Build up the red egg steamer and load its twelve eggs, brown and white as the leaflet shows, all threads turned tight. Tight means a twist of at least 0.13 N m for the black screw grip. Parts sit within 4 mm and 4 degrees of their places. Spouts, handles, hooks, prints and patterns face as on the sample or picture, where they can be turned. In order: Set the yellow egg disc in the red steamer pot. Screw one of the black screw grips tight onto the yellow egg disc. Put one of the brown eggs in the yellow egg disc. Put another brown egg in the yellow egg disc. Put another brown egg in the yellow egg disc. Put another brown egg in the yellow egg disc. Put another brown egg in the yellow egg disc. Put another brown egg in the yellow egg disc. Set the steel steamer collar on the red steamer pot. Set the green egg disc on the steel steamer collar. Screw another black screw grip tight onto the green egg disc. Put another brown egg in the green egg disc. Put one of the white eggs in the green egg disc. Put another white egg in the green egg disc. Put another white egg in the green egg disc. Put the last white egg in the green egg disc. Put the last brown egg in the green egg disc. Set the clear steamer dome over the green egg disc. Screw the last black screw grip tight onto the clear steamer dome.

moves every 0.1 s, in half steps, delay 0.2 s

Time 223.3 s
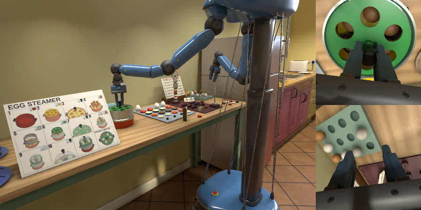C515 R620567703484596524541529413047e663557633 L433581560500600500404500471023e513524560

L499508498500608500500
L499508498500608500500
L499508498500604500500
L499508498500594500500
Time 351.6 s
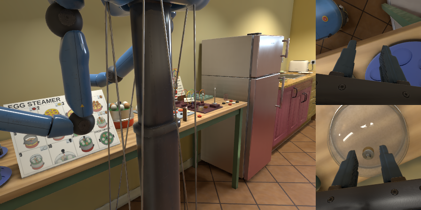C515 R364594555500600500406500466039e438527524 L359597387499600500402499483041e423562428

R500498500
hold
hold
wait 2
R499500498
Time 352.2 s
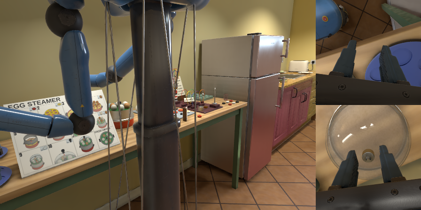C515 R364596555500600500406500466039e438526525 L359597387499600500401499483041e423562428

hold
hold
hold
R500500500500500500462
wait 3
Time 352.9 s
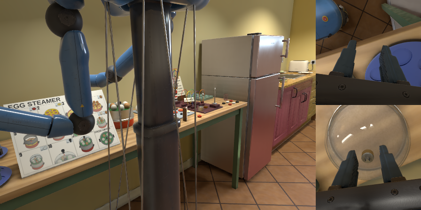C515 R364596555500600500406500466039e437526524 L359597387499600500401499483041e423562428

hold
hold
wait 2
R502480499
R502458499
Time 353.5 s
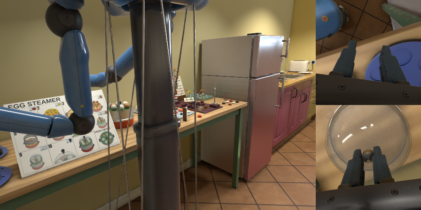C515 R364596555500600500406500466019e437526524 L359597387499600500401499483041e423562428

R503430500
R507406505
R523398514
R541404526501500502500
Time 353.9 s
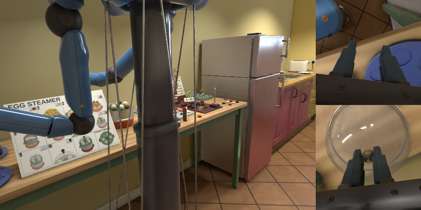C515 R364587555500600500406500466019e438528524 L358597387499600500401499483041e423562428

R557420535504500507500
R564438540506500513500
R554460532509500516500
R537476521509500513500
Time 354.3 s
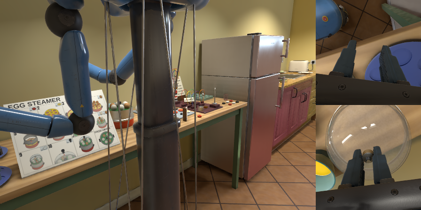C515 R372567560496600501406497466019e443532526 L358597387499600500402499483041e423562428

R518488508507500508500
hold
R497498500500500500500
hold
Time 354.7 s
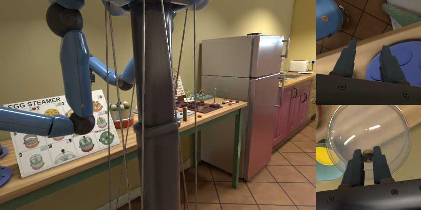C515 R381561565486599507407490466019e451539526 L359596387499600500401499483041e423562428

R501498502
R503488500e500490500 L503488500e500490500
R503472500e500474500 L502472499e500472500
R502458499e500460500 L500460500e500460500
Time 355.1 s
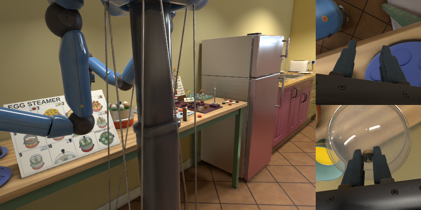C515 R380561565487599507407490466019e451539526 L358597387499600500402499483041e423562428

R502458499e500458500 L500460500e500458500
R500466500e500466500 L502468499e501464502
R500482500e500480500 L502482499e500480500
hold
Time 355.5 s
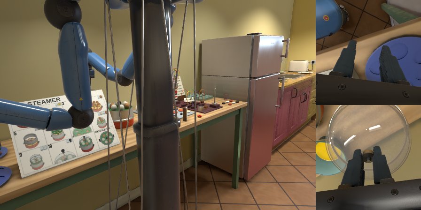C515 R381554565487599507407490466019e451531526 L359590387499600500401499483041e423555428

hold
hold
hold
hold
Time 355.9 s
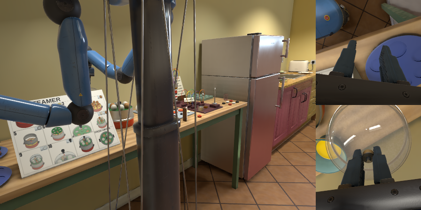C515 R381551565487599507407490466019e451529526 L359587387499600500402499483041e423552428

B497498500
B491493500
B482486500
B474480500
B468475499
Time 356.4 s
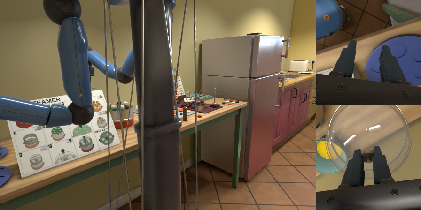C515 R382551565487599507407490466019e453529526 L360587386500600500401500483041e425552427

B463471499
B460468499
B459468500
B459468500
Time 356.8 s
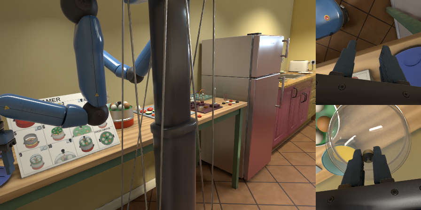C515 R400551561487599507407490466019e470529522 L377587383499600500401499483041e442552424

B461470499
B465472499
B469476499
B475481500
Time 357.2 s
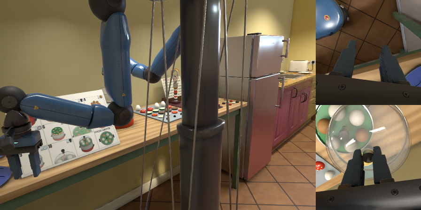C515 R423551556487599507406490466019e493529518 L400587378499600500401499483041e465552419

B483487500
B492493500
hold
hold
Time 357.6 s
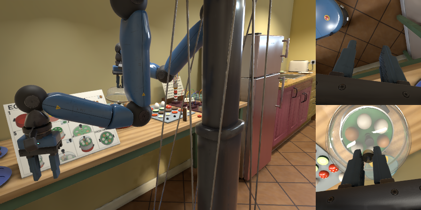C515 R438550553486599507406489466019e507529514 L416586375499600500401499483041e479552416

hold
L500500500
hold
hold
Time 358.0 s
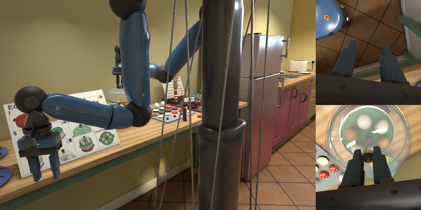C515 R437551554487599507406490466019e508529515 L414587376500600500401500483041e480552416

hold
hold
hold
R500490500502500506500
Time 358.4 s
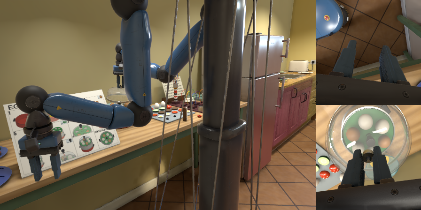C515 R438551553486599507406490466019e508529514 L415586375499600500401499483041e480552416

R501482502504502507500
R492494515495502491500
R477512531487500476500
R474522531487500476500
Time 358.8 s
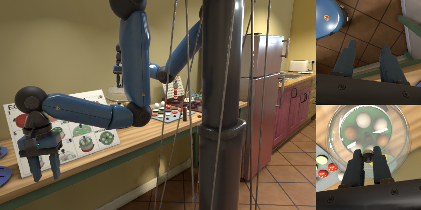C515 R438549554484598509407487467019e509530514 L415587376499600500401499483041e480552416

R479526521493500485500
R489516509498500494500
hold
R503496497
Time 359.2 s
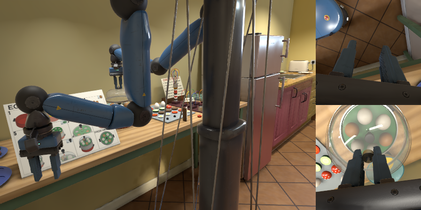C515 R433554560499600500405499467019e500518521 L415587376499600500401499483041e480552416

hold
R502500499
R500510500
R500522500
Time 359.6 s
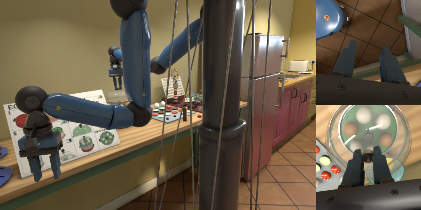C515 R433554560500600500405500467019e499517521 L415587376499600500401499483041e480552416

R500536500
R502544499
R502538499
R502528499
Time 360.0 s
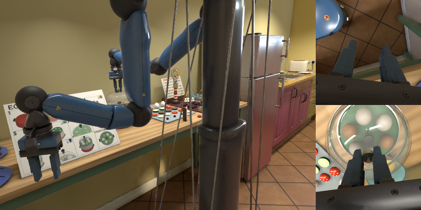C515 R433559560500600500405500467019e500519520 L415587376499600500401499483041e480552416

R502520499
R500516500500500500520
R500508500
hold
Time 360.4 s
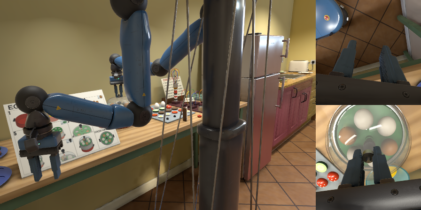C515 R433567560500600500405500467019e501520520 L415587376499600500401499483041e480552416

hold
R500500500
hold
hold
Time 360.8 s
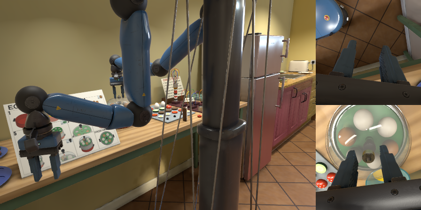C515 R433568560500600500405500467039e502520520 L415587376499600500401499483041e480552416

hold
R498484504517500507500
R498468510535500512500
R498460510542500514500
R498460507542500514500
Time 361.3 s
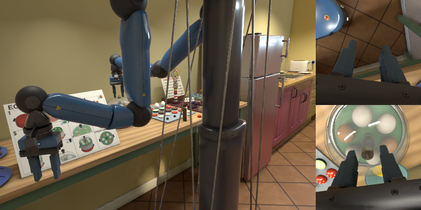C515 R432566561496600509406499467039e503522518 L415587376499600500401499483041e480552416

R500476506526500509500
hold
hold
hold
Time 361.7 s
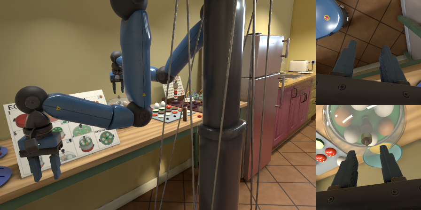C515 R432559562488594532406499467039e507530511 L415587375499600500401499483041e480552416

hold
hold
B501500500
B505501500
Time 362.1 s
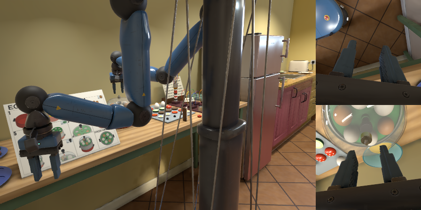C515 R432560562488594532406500467039e507530511 L415587376499600500401499483041e480552416

B511502500
R497502503 B518503500
B523504500
B528505500
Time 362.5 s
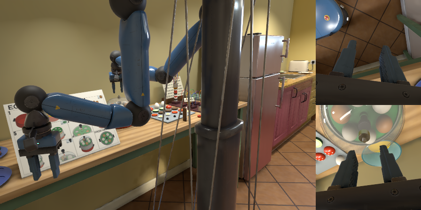C515 R431559563488594532406499467039e506530512 L414586376499600500401499483041e478552418

B531505500
B533506500
B533506500
B534506499
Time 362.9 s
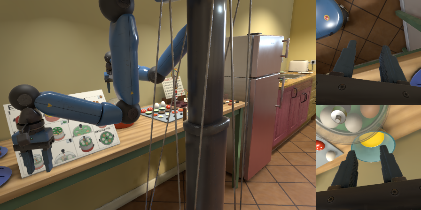C515 R420560573488594532406500467039e496530520 L402587386499600500401499483041e469552425

B534506499
B532506500
B529505500
B526505500
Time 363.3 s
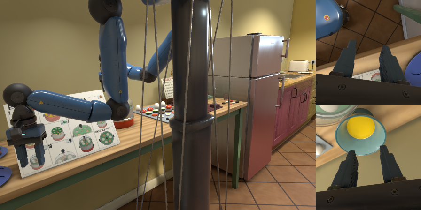C515 R408559583488594532405500467039e484530530 L391587396499600500401499483041e457552436

B521504500
B516503500
B510502500
B504501500
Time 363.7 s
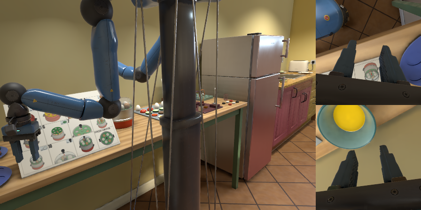C515 R399560590489594532405500467039e475530538 L382587404500600500401500483041e448552443

hold
hold
hold
hold
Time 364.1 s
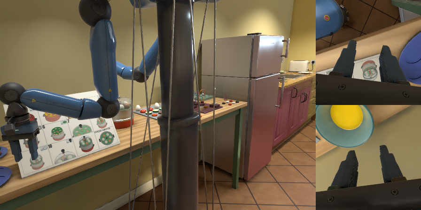C515 R398559591489594532405500467039e473530539 L381587404499600500401499483041e445552445

hold
hold
R500508500e500508500 L500508500e500508500
R502522499e500524500 L502522499e500524500
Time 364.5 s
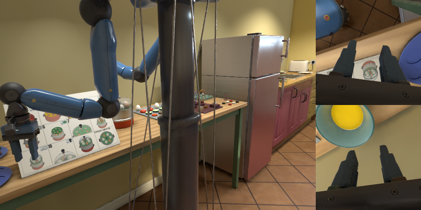C515 R398559591488594532405499467039e473530539 L381587404499600500401499483041e446552445

R502536499e500538500 L502536499e500538500
R500540500e500542500 L500540500e500542500
R500534500e500536500 L500534500e500538500
R500520500e500522500 L500520500e500524500
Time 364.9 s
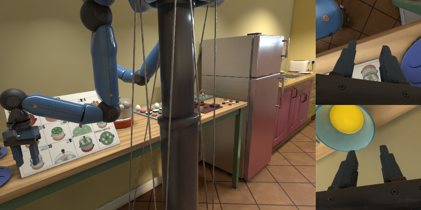C515 R398566591488594532405500467039e473535539 L381593404499600500401499483041e446557445

L500506500
hold
hold
hold
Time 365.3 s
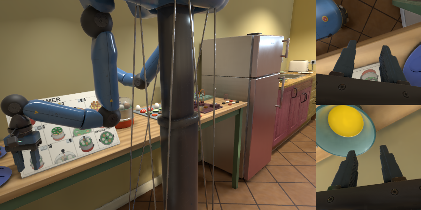C515 R398569591488594532405500467039e473540539 L380597404499600500401499483041e445563445

hold
R492506485500488500500
R485512465500470500500
R477518438500448500500
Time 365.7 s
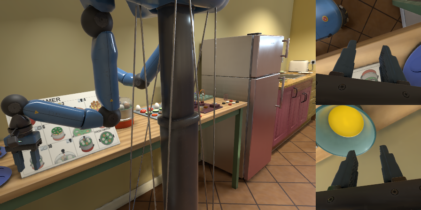C515 R398569591488594532405499467039e473540539 L381597404499600500401499483041e445562445

R470526412500428500500
R466530397500418500500
R463532394500416500500
R465534393500414500500
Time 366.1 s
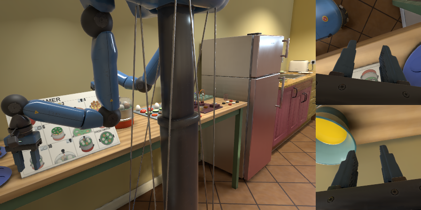C515 R392575575476594524430500428039e477544534 L381597404499600500401499483041e445562445

R465534393498412501500
R466534391498412501500
R468532390500414500500
R469532392500414500500
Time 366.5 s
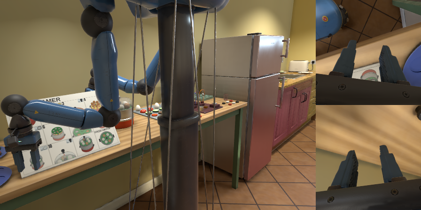C515 R384582550466594503490500401039e479547528 L381597404499600500401499483041e445562445

R471536397498414501500
R479546412498414501500
R486554432500418500500
R493550461500438500500
